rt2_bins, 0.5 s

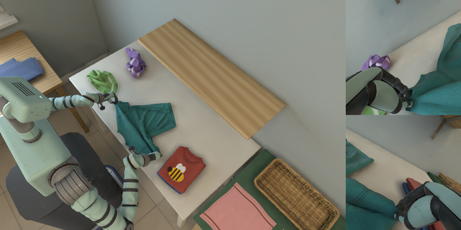R 426 -226 29, 27 15 -95, 88 -43 19, 0, tips 15 36 103, 18 47 106, 7 42 104. L 453 221 30, 24 -18 -95, -94 -30 -18, 0, tips 12 -34 105, 18 -44 105, 3 -41 104. Base. Camera 176 -643 1276, 34 39 -86, 76 -65 0

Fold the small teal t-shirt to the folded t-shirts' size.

0 128 127 123 121 139 127 255 128 128 128 128 128 128 128 128 128 128 129 122 137 137 131 254 128 128 128 128 128 128 128 128 128 128 128 128
